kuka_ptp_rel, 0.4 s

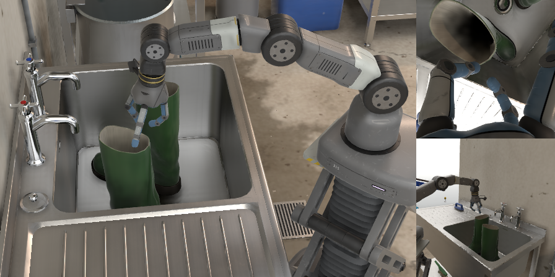R joints 49 55 42 -1 75 -164, 377 -418 149, 7 -12 -99, -41 90 -14, 18, tips 0 -19 120, 94 0 110, 0 12 118, -94 0 110. Torso joints 270. Camera 1291 480 1207, -59 -46 -66, -62 79 0

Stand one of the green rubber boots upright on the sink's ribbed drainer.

PTP_REL {A1 0.09, A2 1.24, A3 -0.85, A4 0.32, A5 0.06, A6 -0.15}
GRIP(37.3)
SET_thumb({thumb_x 0.0, thumb_y -13.2, thumb_z 5.3})
SET_index({index_x 4.9, index_y 0.0, index_z -4.2})
SET_middle({middle_x 0.0, middle_y 20.4, middle_z 8.3})
SET_ring({ring_x -4.9, ring_y 0.0, ring_z -4.2})
